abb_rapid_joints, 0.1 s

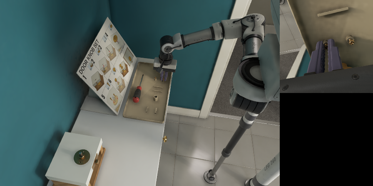R joints 102 96 -106 114 -92 72 -78, 545 -321 30, 1 0 -100, 100 0 1, 8. Torso joints 655. Base. Camera 492 546 926, 13 -63 -76, -98 -19 -1
MoveAbsJ [101.8,95.6,-106.3,114.4,-91.7,72.3,-78.1], vmax, fine, tool0;
g_MoveTo 7.9;
Set_torso [655.2];
Set_base [0.0,0.0,0.0];

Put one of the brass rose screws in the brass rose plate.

MoveAbsJ [102.0,97.2,-103.2,115.9,-89.3,74.5,-77.2], vmax, fine, tool0;
g_MoveTo 0.0;
Set_base [-0.1,-0.1,0.0];
